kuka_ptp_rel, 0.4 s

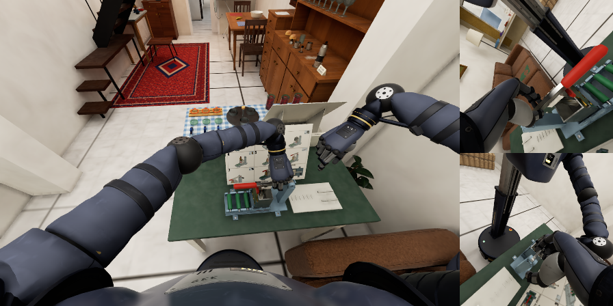R joints 88 71 -91 97 128 -92 -86, 402 -327 1111, -13 -2 -99, -40 92 4, 31, tips 15 15 124, 15 79 126, 6 43 74, -10 40 66, -21 39 59. L joints 71 -17 -90 46 112 -89 -124, 406 -190 976, -1 -24 -97, 100 0 -1, 7, tips 15 -34 124, 23 -57 125, 7 -56 125, -10 -43 56, -22 -42 51. Torso joints 821. Base. Head -1 52. Camera 126 -1 1525, 62 -1 -78, -2 -100 0

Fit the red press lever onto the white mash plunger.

R: PTP_REL {A1 0.03, A2 0.02, A3 0.01, A4 0.11, A5 -0.01, A6 0.03, A7 0.09}
R: GRIP(31.7)
L: PTP_REL {A1 0.01, A2 0.12, A3 0.01, A4 0.24, A5 -0.01, A6 0.05, A7 0.10}
L: GRIP(19.0)
L: SET_thumb({thumb_x 0.1, thumb_y 18.5, thumb_z 4.2})
L: SET_index({index_x 1.1, index_y -13.8, index_z 2.3})
L: SET_middle({middle_x 0.9, middle_y -12.7, middle_z 2.4})
L: SET_ring({ring_x 0.0, ring_y 0.6, ring_z 1.1})
